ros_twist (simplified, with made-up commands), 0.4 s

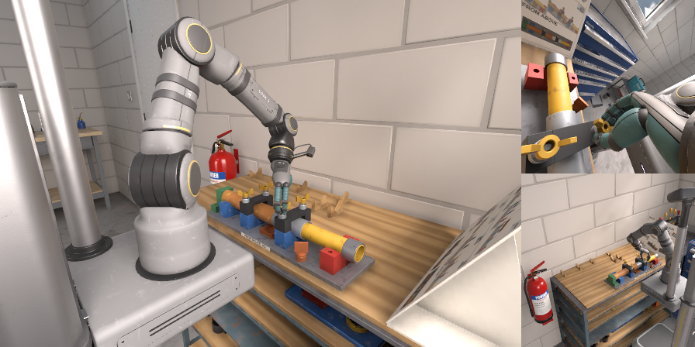R 333 -25 134, -4 -2 -100, -80 -60 4, 24, tips 13 21 104, 18 57 105, 3 57 105. Base. Camera -129 -468 411, 63 72 -28, 74 -67 -4

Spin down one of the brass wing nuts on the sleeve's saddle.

twist: {linear: {x: 0.003, y: 0.005, z: 0.071}, angular: {x: -0.06, y: 0.03, z: 0.17}}
gripper: {position: 0.023}
thumb: {thumb_x: 0.000, thumb_y: 0.000, thumb_z: 0.000}
index: {index_x: 0.000, index_y: 0.000, index_z: 0.000}
middle: {middle_x: 0.000, middle_y: 0.000, middle_z: 0.000}
cmd_vel: {linear: {x: 0.000, y: 0.000}, angular: {z: 0.000}}
